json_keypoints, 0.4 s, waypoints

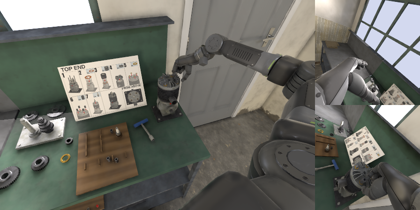R 495 -463 1053, 10 5 -99, 86 49 12, 10, tips 16 30 124, 15 66 126, 6 44 74, -10 40 66, -21 39 59. L 279 354 1432, 71 -55 -43, -62 -78 -3, 96, tips 15 12 123, 21 -106 124, 4 -106 125, -13 -107 122, -28 -104 102. Base. Head -34 45. Camera 55 -43 1473, 59 -39 -71, -55 -83 0
{"right": {"points": [482.5, -469.1, 1172.3, 482.2, -470.0, 1051.3, 508.0, -455.3, 1054.8], "thumb": [15.6, 30.2, 123.9], "index": [15.4, 66.1, 125.7], "middle": [5.8, 44.0, 74.3], "ring": [-10.0, 40.0, 66.1], "little": [-21.2, 39.1, 59.3]}, "left": {"points": [193.8, 419.8, 1483.6, 243.0, 308.3, 1429.8, 315.5, 398.8, 1433.5], "thumb": [15.0, 12.0, 123.1], "index": [21.1, -105.7, 124.2], "middle": [4.0, -106.2, 125.3], "ring": [-12.6, -106.9, 121.5], "little": [-28.2, -104.4, 102.2]}, "base": [0.0, 0.0, 0.000], "head": [-0.587, 0.791]}

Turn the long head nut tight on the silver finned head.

{"right": {"points": [480.6, -443.8, 1172.6, 480.7, -444.2, 1051.8, 505.5, -430.1, 1055.1], "thumb": [15.2, 30.0, 124.4], "index": [14.7, 63.2, 125.4], "middle": [6.2, 43.5, 73.9], "ring": [-10.1, 39.9, 65.9], "little": [-20.9, 39.1, 59.2]}, "left": {"points": [196.1, 415.3, 1484.4, 245.2, 303.8, 1430.4, 317.8, 394.2, 1434.1]}, "base": [0.2, -0.4, -0.002], "head": [-0.586, 0.791]}
